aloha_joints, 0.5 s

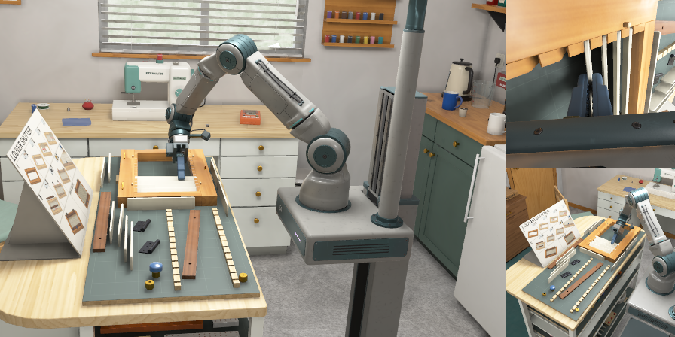R joints 28 45 -20 97 44 82 -69, 462 -206 47, 2 71 -71, 2 71 71, 4. Torso joints 548. Base. Camera 624 1550 708, -21 -92 -33, -98 20 6
[0.486, 0.781, -0.353, 1.699, 0.766, 1.438, -1.202, 0.03, 0.548, 0.000, 0.000, 0.000]

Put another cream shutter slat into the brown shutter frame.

[0.472, 0.787, -0.373, 1.697, 0.776, 1.447, -1.210, 0.17, 0.548, 0.000, 0.000, 0.000]
